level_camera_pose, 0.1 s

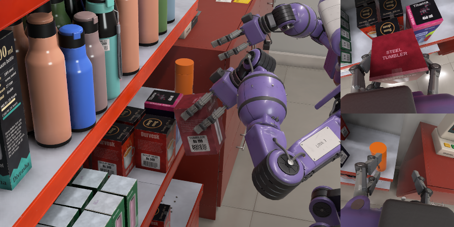R 196 740 1858, -81 53 24, 28 0 96, 90. L 88 768 1390, -63 74 23, 34 0 94, 99. Camera 957, 0 48 87, 100 -1 0
R549685715419553524528500596090 L522692597437574523534500594099

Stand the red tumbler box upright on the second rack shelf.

R549685715419553523528500596090 L525692609437574524535499594095
